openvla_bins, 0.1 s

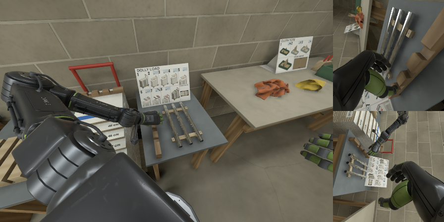R 355 103 247, 5 -12 99, -96 -27 2, 57, tips 15 11 124, 21 83 125, 3 82 126, -12 82 122, -28 84 110. L -77 71 673, -8 19 98, -99 10 -10, 50, tips 15 -14 124, 21 -79 125, 4 -79 126, -12 -80 122, -27 -81 110. Base. Head 39 46. Camera 634, 0 -70 -72

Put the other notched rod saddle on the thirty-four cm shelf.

128 128 128 128 128 128 151 128 128 128 128 128 128 128 128 128 128 128 128 128 128 128 128 128 128 128 128 128 119 128 124 128 128 132 128 128 131 128 128 131 128 128 131 128 128 128 128 128 128
